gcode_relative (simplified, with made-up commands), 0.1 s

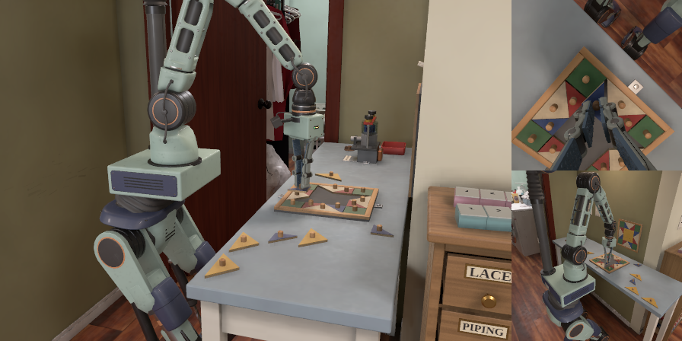R 376 75 71, 0 0 -100, -84 54 0, 12. Base. Camera 668 -1214 461, -30 92 -27, 95 31 0

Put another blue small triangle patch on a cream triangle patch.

G91 G1 X-0.9 Y1.5 Z-4.6 A0.2 B0.1 C0.6 S0.0
